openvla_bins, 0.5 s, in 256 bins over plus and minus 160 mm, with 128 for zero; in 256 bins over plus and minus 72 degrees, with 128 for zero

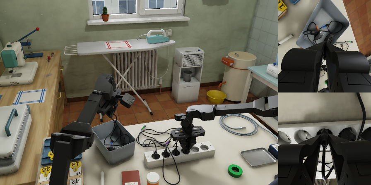R 214 261 1054, -1 88 48, -97 11 -22, 13. L -123 106 1016, 2 78 62, 40 -58 71, 0. Camera 789, 1 -87 -48

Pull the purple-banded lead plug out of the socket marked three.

128 128 128 128 128 128 12 134 171 145 112 39 72 0
